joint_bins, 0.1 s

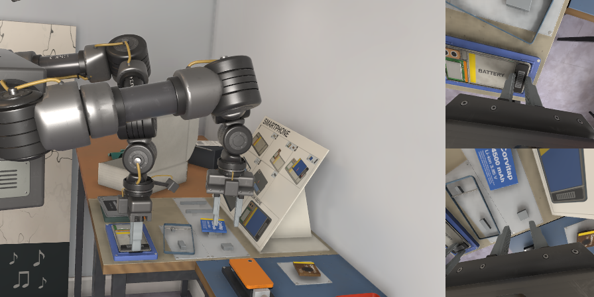R joints 105 15 -116 86 -69 16 97, 574 -149 876, 0 0 -100, 89 -45 0, 39. L joints 105 -20 -114 100 -59 9 16, 360 -103 830, 0 0 -100, -24 -97 0, 21. Torso joints 665. Camera -146 -1227 1366, 52 82 -23, 85 -52 9

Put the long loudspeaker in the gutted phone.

128 128 128 128 128 128 128 90 128 128 128 128 128 128 128 84 128
